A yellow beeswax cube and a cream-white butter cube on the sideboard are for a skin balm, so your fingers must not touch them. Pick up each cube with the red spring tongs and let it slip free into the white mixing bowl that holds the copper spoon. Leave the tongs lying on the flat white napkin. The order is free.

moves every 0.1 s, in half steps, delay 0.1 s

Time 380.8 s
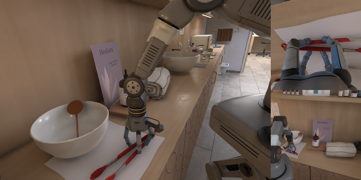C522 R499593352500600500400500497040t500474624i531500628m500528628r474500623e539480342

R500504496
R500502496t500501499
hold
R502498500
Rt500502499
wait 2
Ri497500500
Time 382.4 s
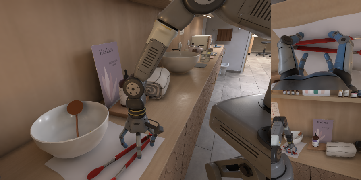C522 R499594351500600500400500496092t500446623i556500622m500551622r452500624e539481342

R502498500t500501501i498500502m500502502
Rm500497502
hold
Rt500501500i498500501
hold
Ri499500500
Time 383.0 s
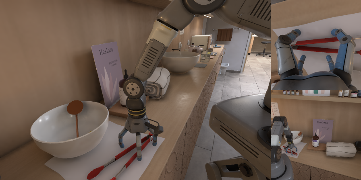C522 R499594352500600500400500496100t500443623i557500623m500557623r444500623e539481342

R502496498
R502494498
R502492500
R502490500
R502488500
R502478500
R502468500
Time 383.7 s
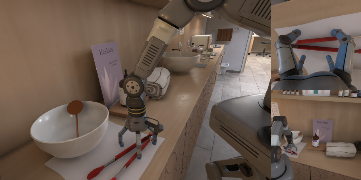C522 R499592351500600500400500496100t500443623i557500623m500557623r444500623e539480342

R504452500
R508438503
R511428507
R513426511
R516430515
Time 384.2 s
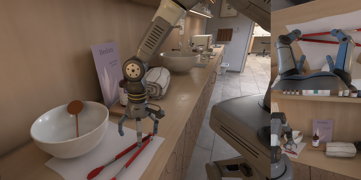C522 R500577353500600500400500496100t500443623i557500623m500557623r444500623e547468341

R516436515
R515444511
R513452509
R511462509
R509472505
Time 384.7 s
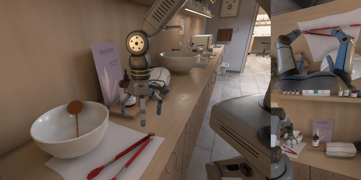C522 R503563356500600500400500497100t500443623i557500623m500557623r444500623e554460341

R506482503
hold
hold
hold
hold
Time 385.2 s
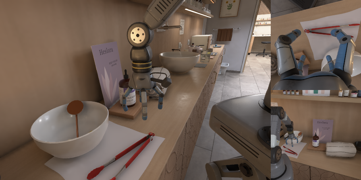C522 R504559357500600500400500496100t500443623i557500623m500557623r444500623e556459341

hold
hold
hold
hold
hold
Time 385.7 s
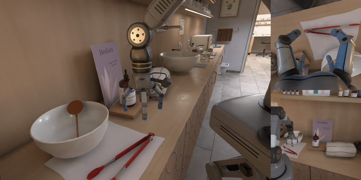C522 R504559357500600500400500496100t500443623i557500623m500557623r444500623e556459341

done
